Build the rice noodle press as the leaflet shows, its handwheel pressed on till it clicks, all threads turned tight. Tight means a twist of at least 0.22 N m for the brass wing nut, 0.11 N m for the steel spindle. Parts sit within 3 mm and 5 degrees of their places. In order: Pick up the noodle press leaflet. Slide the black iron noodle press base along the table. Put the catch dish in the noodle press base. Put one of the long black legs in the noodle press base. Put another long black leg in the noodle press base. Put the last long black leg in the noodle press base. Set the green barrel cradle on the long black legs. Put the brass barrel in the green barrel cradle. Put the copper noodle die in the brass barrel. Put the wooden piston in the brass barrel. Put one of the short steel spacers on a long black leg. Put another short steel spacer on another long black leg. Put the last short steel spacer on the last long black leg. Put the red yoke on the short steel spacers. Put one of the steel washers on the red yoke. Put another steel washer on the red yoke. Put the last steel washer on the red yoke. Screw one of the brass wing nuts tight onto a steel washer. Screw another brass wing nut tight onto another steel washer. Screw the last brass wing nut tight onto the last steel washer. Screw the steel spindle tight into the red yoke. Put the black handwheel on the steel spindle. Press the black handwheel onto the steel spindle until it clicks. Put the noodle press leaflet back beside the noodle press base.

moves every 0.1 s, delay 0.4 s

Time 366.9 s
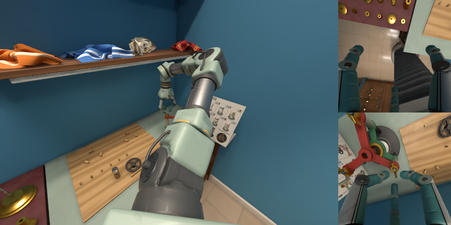C532 R494595411500600500400500502029t500478646i519512646m480511647e536519356 L393577245500600500511500599142t500582647i571459647m429459647e403525175 E416532

R502499492500428500500e505503499
R503499492500428500500
R504498493500428501500
R505498493500429500500
R506498494500431500500
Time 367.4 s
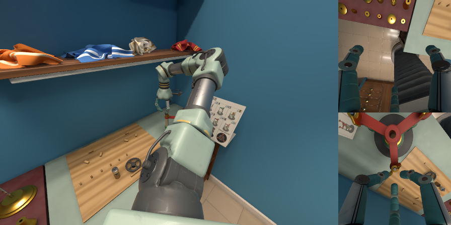C532 R493595408500600500447500415029t500478646i519511646m480511647e537519355 L393577245500600500511500599142t500582647i571459647m429459647e403525175 E416532

R506498496500443500500
R505500497500457500500e502504501
R503507498500476500500
R502514498
R501513499500497500500
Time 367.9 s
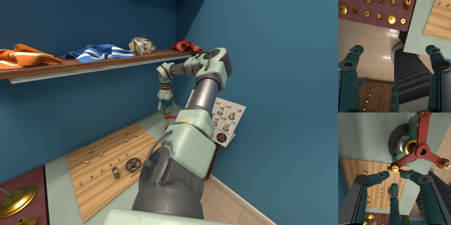C532 R494595406500600500547500412029t500478646i519511646m480511647e539519354 L393577245500600500511500599142t500582647i571459647m429459647e403525175 E416532

hold
hold
hold
R500501498500507501500
R499503499500517500500
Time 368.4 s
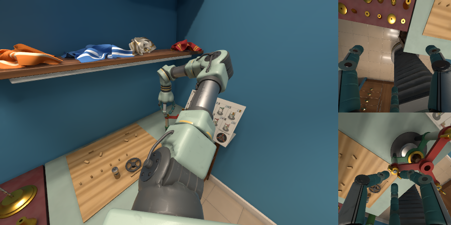C532 R495599405500600500577500436029t500478646i519511646m480511647e540521354 L393577245500600500511500599142t500582647i571459647m429459647e403525175 E416532

R498503500500533500500
R497501501500546500500
R497499502500555500500e495504504
R497499502500556500500t500499500
R498499502500550500500
